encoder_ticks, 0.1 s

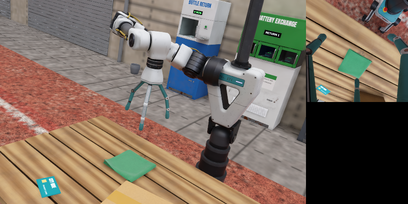R joints 130 54 -111 117 -71 88 148, 430 -182 145, 0 0 -100, 0 100 0, 175, tips 0 -96 200, 83 48 200, -83 48 200. Torso joints 258. Base. Camera 1228 370 589, -78 -52 -36, -60 78 17
3530,2668,782,3374,1246,3047,3733,175,0,-96,200,83,48,200,-83,48,200,258,0,0,2048

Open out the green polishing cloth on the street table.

3528,2667,781,3368,1244,3046,3728,175,0,-92,200,80,46,200,-80,46,200,258,0,0,2048
